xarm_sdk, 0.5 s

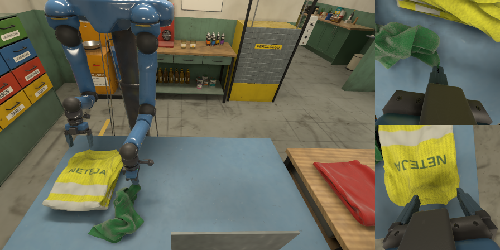R 439 -85 973, 30 5 -95, 17 -99 0, 94. L 549 244 871, 4 1 -100, -98 -17 -5, 2. Base. Camera 1014 539 1690, -76 -7 -65, -13 99 5
right.set_servo_cartesian([438.9, -85.4, 973.4, 180.0, -17.9, 9.8])
right.set_gripper_position(850)
left.set_servo_cartesian([549.0, 243.9, 871.1, -177.4, -0.1, -80.2])
left.set_gripper_position(22)
base.move(0.0, 0.0, 0.0)

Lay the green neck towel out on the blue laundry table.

right.set_servo_cartesian([438.5, -85.6, 973.2, 180.0, -17.9, 9.8])
left.set_servo_cartesian([548.8, 244.7, 873.8, -177.3, -0.1, -80.2])
left.set_gripper_position(5)
base.move(-0.1, -0.1, 0.0)
